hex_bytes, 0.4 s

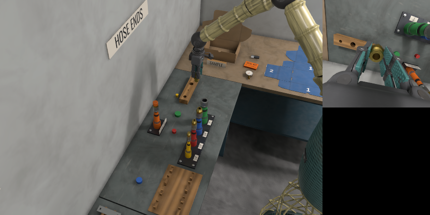R 164 1156 1385, 0 100 0, -39 0 -92, 31. Base. Camera 1388, -3 72 69, 100 4 0

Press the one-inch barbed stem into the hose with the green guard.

A47BD5620800800800FFF800800800
